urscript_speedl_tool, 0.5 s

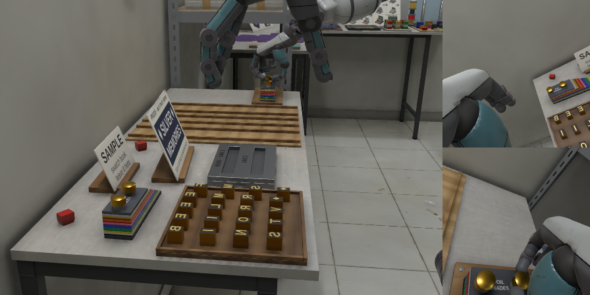R 157 350 1638, -1 100 0, -83 -1 56, 11, tips 25 35 133, 27 78 136, 9 56 80. L 62 123 644, 0 100 0, 100 0 5, 119, tips 22 14 152, 30 -130 154, 6 -130 154. Base. Camera 415, 0 34 94, 100 0 0

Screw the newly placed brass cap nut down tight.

speedl(in_tool([0.002, 0.003, 0.000, 0.00, 0.00, -1.13]), a=5) # right
rq_move(222) # right
set_thumb([-0.001, -0.005, 0.000]) # right
set_index([-0.001, 0.008, -0.001]) # right
set_middle([0.000, -0.001, 0.013]) # right
speedl(in_tool([0.000, 0.000, 0.000, 0.00, 0.00, 0.00]), a=5) # left
rq_move(0) # left
set_thumb([0.000, 0.000, 0.000]) # left
set_index([0.000, 0.000, 0.000]) # left
set_middle([0.000, 0.000, 0.000]) # left
set_base([0.000, 0.000, 0.000])
